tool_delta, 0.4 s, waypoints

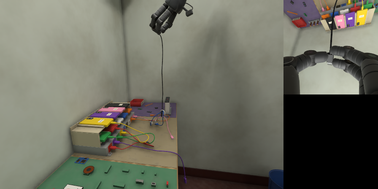R 80 -134 721, -58 71 39, -55 1 -84, 5, tips 0 -17 159, 15 8 162, -15 14 161. Base. Camera 1200, -1 23 97, 100 5 0

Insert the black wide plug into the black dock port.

R491481507500501500495t500508496i500493496m500493496 B500500500
